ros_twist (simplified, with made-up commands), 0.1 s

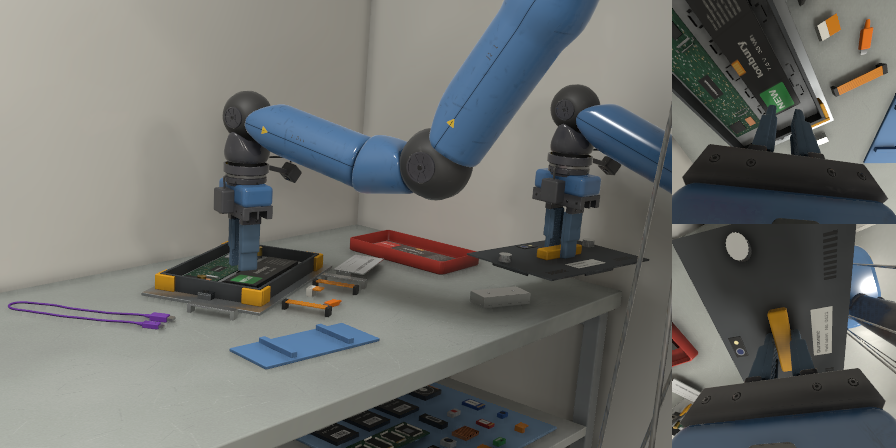R 395 112 954, 0 0 -100, -81 -58 0, 21. L 374 617 920, 0 -1 -100, -90 -44 0, 23. Base. Camera -1106 594 1317, 97 -8 -22, -7 -100 6

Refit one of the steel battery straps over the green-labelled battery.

right_twist: {linear: {x: 0.000, y: 0.000, z: 0.000}, angular: {x: 0.00, y: 0.00, z: 0.00}}
right_gripper: {position: 0.000}
left_twist: {linear: {x: -0.074, y: 0.040, z: 0.006}, angular: {x: 0.00, y: -0.03, z: -0.70}}
left_gripper: {position: 0.023}
cmd_vel: {linear: {x: 0.000, y: 0.000}, angular: {z: 0.00}}
